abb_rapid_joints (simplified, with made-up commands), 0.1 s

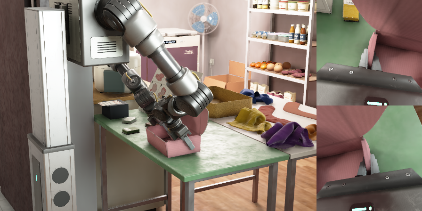R joints 38 16 -93 90 -11 -78 -71, 460 -64 40, 57 -7 -82, -11 -99 1, 9. L joints 48 31 -105 96 -7 -59 -76, 484 160 40, 57 -6 -82, -12 -99 0, 9. Torso joints 890. Base. Camera -597 -1702 707, 47 85 -24, 88 -48 0
T_ROB_R: MoveAbsJ [38.0,16.3,-93.4,90.3,-11.3,-77.6,-70.9], v10, fine, tool0;
T_ROB_R: g_MoveTo 8.8;
T_ROB_L: MoveAbsJ [47.6,30.8,-105.4,96.0,-7.3,-59.4,-75.8], v10, fine, tool0;
T_ROB_L: g_MoveTo 9.1;
Set_torso [890.0];
Set_base [0.0,0.0,0.0];

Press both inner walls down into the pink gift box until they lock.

T_ROB_R: MoveAbsJ [40.2,18.5,-95.2,91.0,-12.2,-72.7,-72.2], v100, fine, tool0;
T_ROB_R: g_MoveTo 6.8;
T_ROB_L: MoveAbsJ [45.2,29.0,-102.8,96.4,-8.4,-64.8,-72.8], v150, fine, tool0;
T_ROB_L: g_MoveTo 8.9;
Set_base [-0.1,0.0,0.0];
